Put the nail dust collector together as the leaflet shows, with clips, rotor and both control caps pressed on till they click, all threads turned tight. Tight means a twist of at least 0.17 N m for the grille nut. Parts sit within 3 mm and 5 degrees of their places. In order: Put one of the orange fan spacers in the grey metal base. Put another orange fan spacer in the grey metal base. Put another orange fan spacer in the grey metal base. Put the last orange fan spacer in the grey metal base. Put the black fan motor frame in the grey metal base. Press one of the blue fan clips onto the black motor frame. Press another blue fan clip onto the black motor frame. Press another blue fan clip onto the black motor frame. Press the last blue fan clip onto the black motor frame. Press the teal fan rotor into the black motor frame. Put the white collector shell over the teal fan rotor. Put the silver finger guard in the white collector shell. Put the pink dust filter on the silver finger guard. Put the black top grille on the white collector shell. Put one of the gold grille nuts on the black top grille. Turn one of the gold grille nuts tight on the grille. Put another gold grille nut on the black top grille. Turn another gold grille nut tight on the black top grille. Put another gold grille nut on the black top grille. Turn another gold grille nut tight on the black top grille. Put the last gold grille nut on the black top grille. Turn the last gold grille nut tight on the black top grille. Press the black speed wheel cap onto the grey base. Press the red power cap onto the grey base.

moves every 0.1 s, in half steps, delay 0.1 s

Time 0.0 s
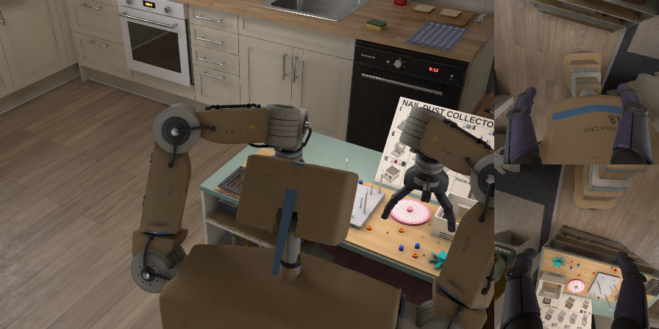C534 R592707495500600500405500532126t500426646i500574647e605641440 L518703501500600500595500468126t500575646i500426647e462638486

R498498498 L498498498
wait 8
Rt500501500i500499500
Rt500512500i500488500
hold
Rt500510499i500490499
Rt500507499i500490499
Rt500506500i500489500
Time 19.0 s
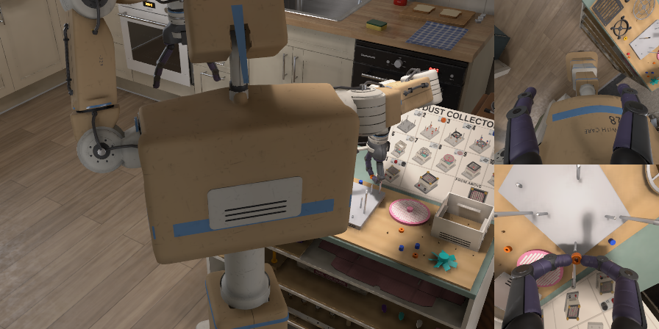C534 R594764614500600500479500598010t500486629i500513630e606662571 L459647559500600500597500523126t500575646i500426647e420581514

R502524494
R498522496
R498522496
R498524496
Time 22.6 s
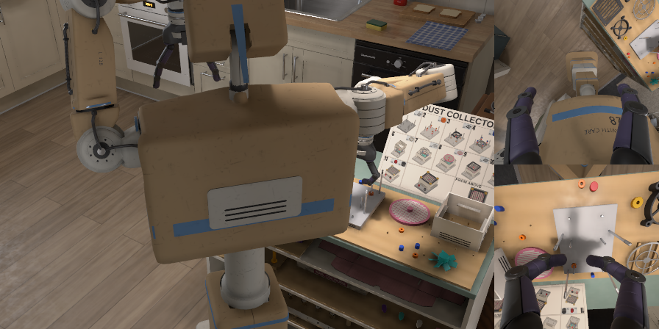C534 R576752594500600501419499558027t500478630i500522631e613656566 L459647559500600500597500523126t500575646i500426647e420581514

R443554439498438500500
R447570441498442500500e460542527
R457570449500450500500e460544521
R463562457500458502500e466542514
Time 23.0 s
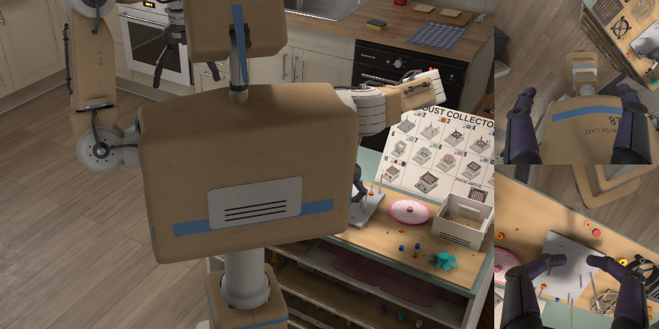C534 R564764581500600500401500513027t500478630i500522631e607663571 L459647559500600500597500523126t500575646i500426647e420581514

R474544470500470502500
R484532482502484500500
R494518490502494500500
R498504496
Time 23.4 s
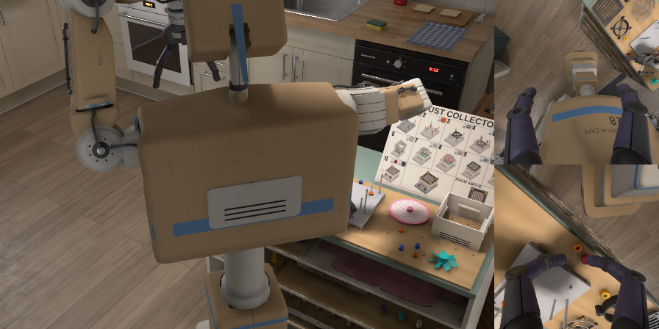C534 R558776574500600500401500489027t500478630i500522631e600671573 L459647559500600500597500523126t500575646i500426647e420581515

hold
hold
hold
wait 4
R498510498
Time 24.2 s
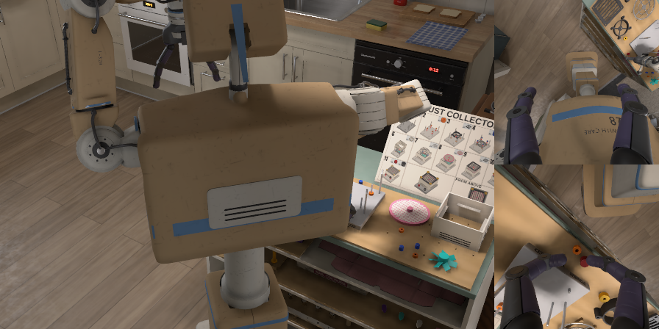C534 R558777574500600500401500488027t500478630i500522631e600672573 L459647559500600500597500523126t500575646i500426647e420581515

R496522498
R496528498
R496530498
R498524498
